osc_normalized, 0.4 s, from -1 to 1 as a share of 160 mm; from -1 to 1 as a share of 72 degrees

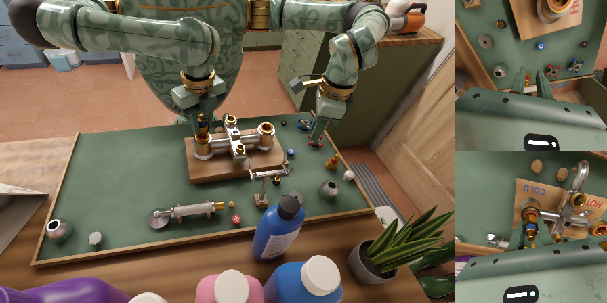R 462 3 1035, 0 1 -100, -45 89 1, 26. L 520 286 1032, -1 0 -100, -91 42 0, 22. Base. Camera 892 -19 1440, -63 13 -76, 17 98 3

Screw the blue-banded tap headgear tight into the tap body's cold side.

[0.003, -0.002, -0.094, 0.000, 0.000, 0.000, 1.00, 0.000, 0.000, 0.000, 0.000, 0.000, 0.000, 0.61, 0.000, 0.000, 0.000]
